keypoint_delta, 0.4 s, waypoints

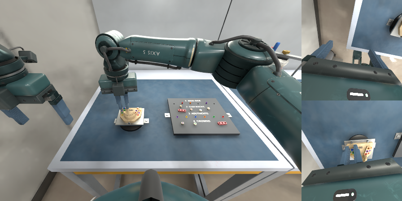R -101 288 316, 0 100 -1, 99 0 14, 13. L -276 229 197, 0 100 0, 100 0 0, 110. Base. Head 0 40. Camera 352, 0 64 77, 100 0 0

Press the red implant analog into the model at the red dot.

R515470505500500500500500500 L500501500 B500500500 E501500
